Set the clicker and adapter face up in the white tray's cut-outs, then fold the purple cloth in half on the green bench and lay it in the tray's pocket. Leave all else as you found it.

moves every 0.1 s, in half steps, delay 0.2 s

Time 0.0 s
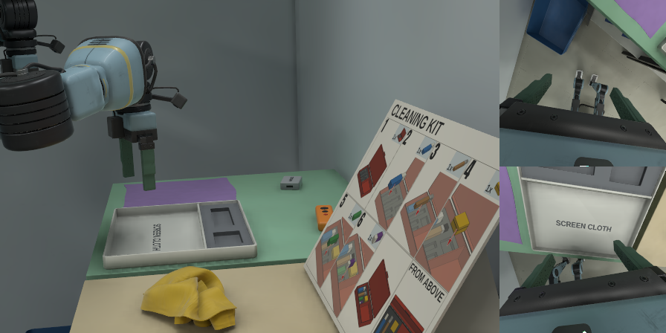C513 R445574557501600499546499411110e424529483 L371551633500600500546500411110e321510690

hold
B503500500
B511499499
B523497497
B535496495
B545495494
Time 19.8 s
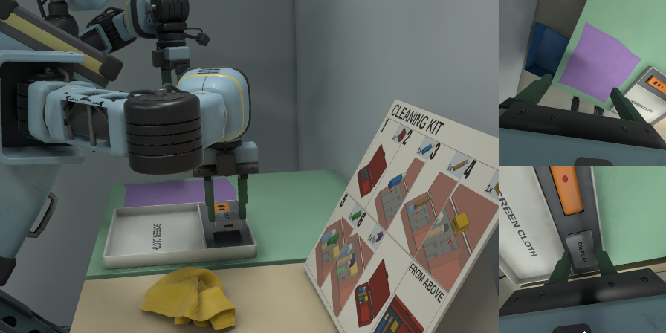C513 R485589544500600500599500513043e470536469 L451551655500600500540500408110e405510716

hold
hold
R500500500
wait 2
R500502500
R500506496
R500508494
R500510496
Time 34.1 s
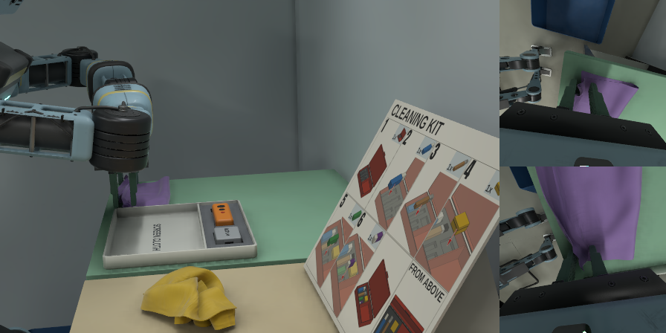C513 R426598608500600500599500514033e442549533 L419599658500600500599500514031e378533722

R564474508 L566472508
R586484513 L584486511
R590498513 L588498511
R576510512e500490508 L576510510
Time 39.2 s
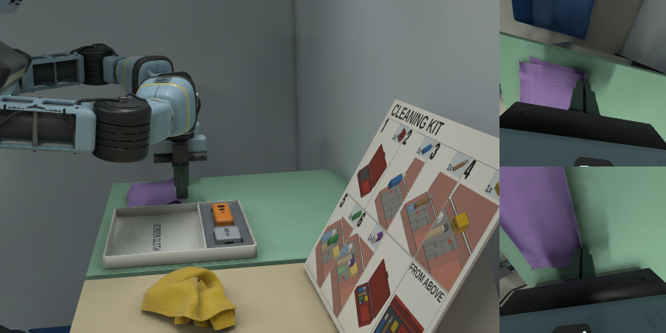C513 R457597613500600500599500514002e442545537 L449597662500600500599500514002e392531712

hold
hold
R492484500 L492484498
R482464497 L482464497
R470440497 L470440497
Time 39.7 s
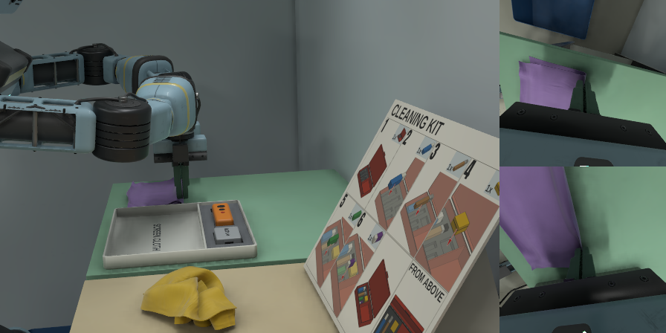C513 R457597613500600500599500514002e442545537 L449597662500600500599500514002e392531712

R460424495e504462492 L462424497502500500500
R456414495e504452494 L456416495
R456414493e502448496 L454414494
R456414491e500432494 L454414492
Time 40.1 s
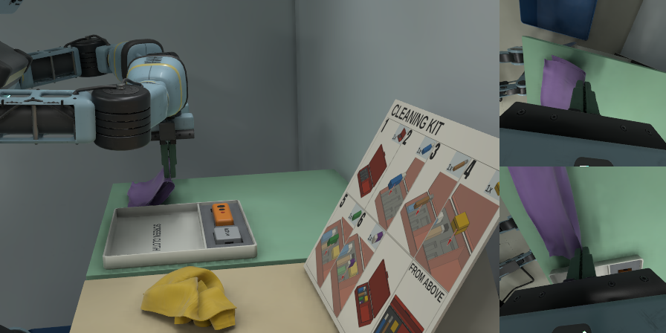C513 R450583612500600500599499514002e443540536 L443583661501600500599499514002e389526715

R454416486e496426492 L454416486
R449426468e495426472 L449426466
R446438446e494440452 L448438446e502476494
R447466422e496474432 L448466426e523474473
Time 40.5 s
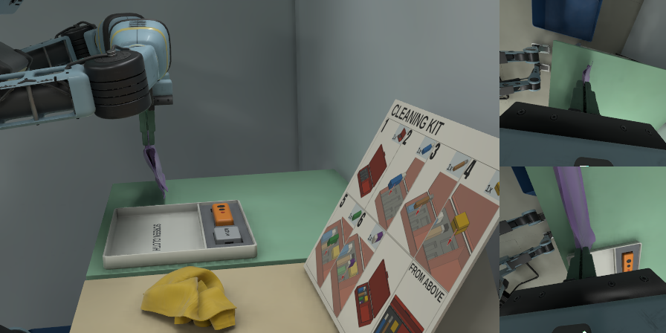C513 R440564610501600500599499514002e443526534 L433564658501600500599499514002e384518717

R451482410e497494422 L451482412e535466459
R455494404e493500414 L455494404e544468451
R455502400 L455502402e548474444
R459504399 L459502401e550474434
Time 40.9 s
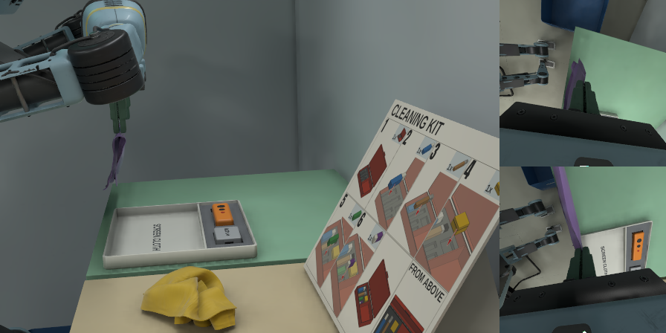C513 R427557590501600501599499514002e441518516 L420557639500600500599500514002e390509709

R463506397 L465504399e553476424
R471508395498502500500 L473506397500502500500e553478416
R481512395 L481510397e549480408
R493518396 L493516396
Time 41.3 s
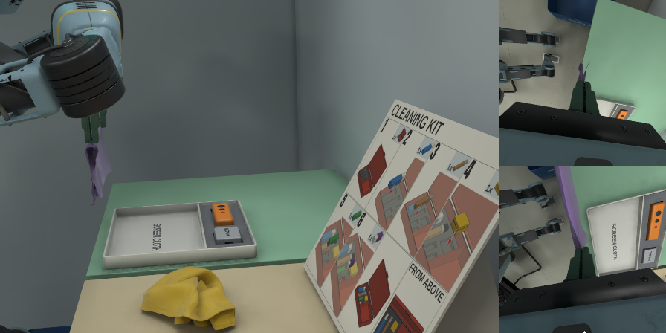C513 R420557571500600501599500514002e438519500 L413558619500600500599500514002e398505697

R503520396 L505520396
R509520402 L511522404
R511520410 L511522412
R510520424 L508520424
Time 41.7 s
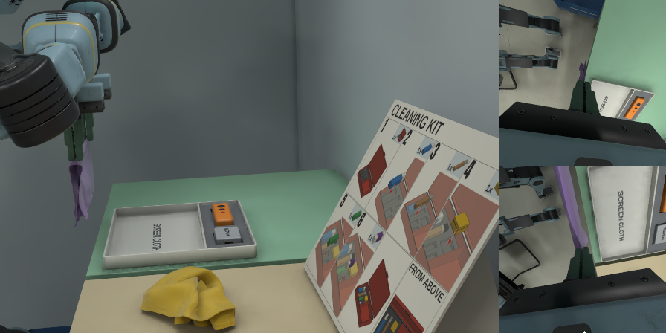C513 R419562546500600500599500513002e422527471 L413562594500600501599500513002e411503671

R510522436 L510520438
R520524449 L522524451e510510450
R531528459 L533528459
R549532482 L551532480
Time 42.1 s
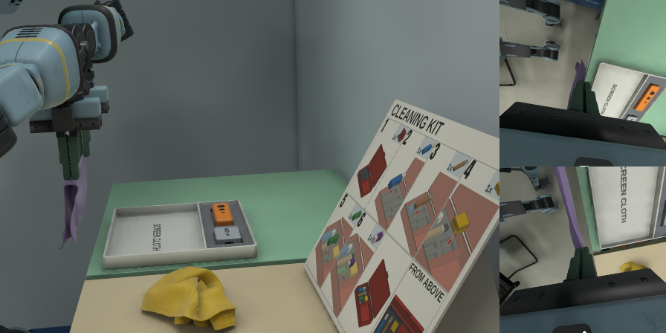C513 R422566531500600500599500513002e408531458 L415567580500600501599500513002e414505656

R562532500e514510508 L564534500
R570532512e527508519 L568532512
R570532514 L568532514
R566532512 L566532512
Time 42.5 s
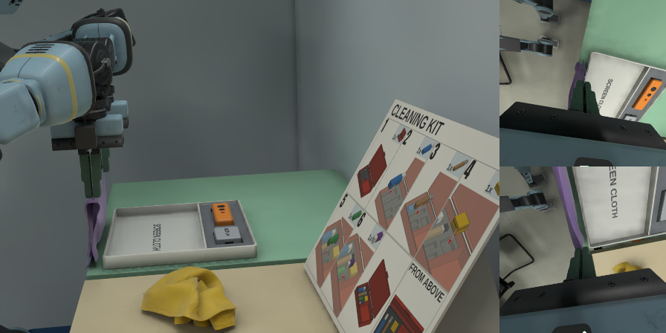C513 R433573529499600500599501513002e407533458 L426573578500600500599500513002e416509653

R564532512 L566534510
R562534512 L562534510
R560534512 L558534510
R556534510 L556534510
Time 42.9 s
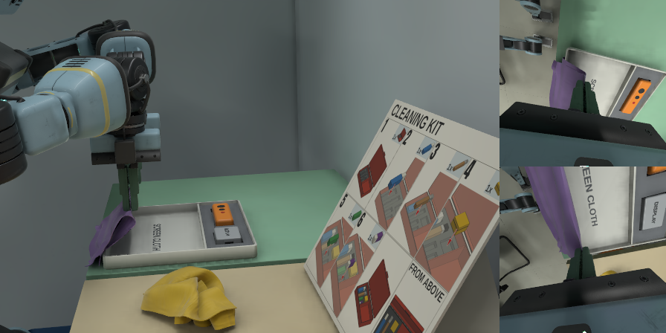C513 R447580532500600500599500513002e413536463 L440580580500600501599500513002e417516653

R552534510 L552534510498500500500
R548536510e517508517 L548534508
R544536509 L544534505
R540532507 L538534505
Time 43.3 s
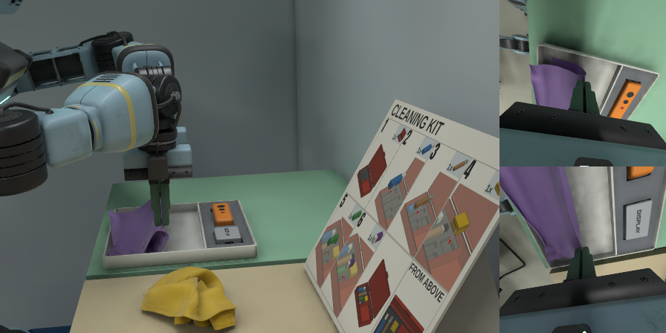C513 R459588534500600499599500513002e419540468 L452588583499600500599501513002e419522652

R534532505502502500500 L534532505
R526528505 L528528505
R518522505 L520522503
R510510502 L510512502
